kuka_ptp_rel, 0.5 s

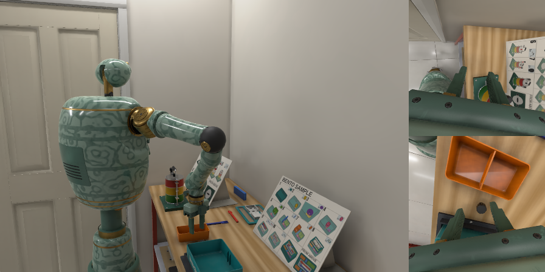R joints -42 87 -21 128 50 -54 173, 144 -396 928, 1 -1 -100, 99 -12 1, 50. L joints 26 31 -25 126 87 -142 -43, 426 225 1119, 39 -1 -92, 61 -75 27, 39. Torso joints 508. Base. Camera -785 -1116 1539, 80 58 -17, 59 -81 0

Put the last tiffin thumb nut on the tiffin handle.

R: PTP_REL {A1 -20.36, A2 -5.81, A3 26.02, A4 -3.78, A5 7.99, A6 -1.50, A7 -8.62}
L: PTP_REL {A1 0.60, A2 0.58, A3 -0.54, A4 -0.08, A5 0.39, A6 0.41, A7 0.33}
SET_torso({t1 -1.4})
